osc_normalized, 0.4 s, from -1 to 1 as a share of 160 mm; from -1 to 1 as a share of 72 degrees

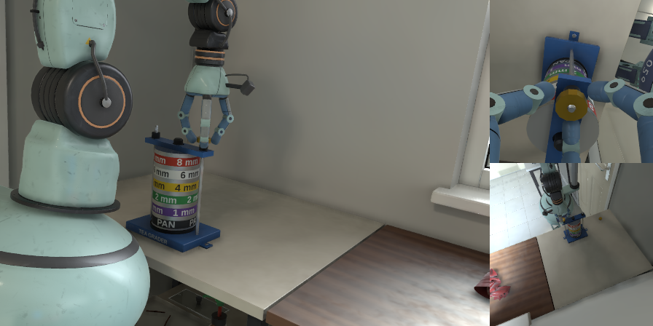R 237 -59 983, 0 -1 -100, -89 45 -1, 36, tips 0 -26 146, 23 13 147, -23 13 146. Base. Camera -576 -576 1168, 87 44 -23, 47 -88 10

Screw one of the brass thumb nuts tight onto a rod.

[0.000, 0.000, 0.000, 0.000, 0.000, -0.019, 0.60, 0.000, 0.021, 0.000, -0.022, -0.009, 0.001, 0.020, -0.012, 0.000, 0.000, 0.000, 0.000]
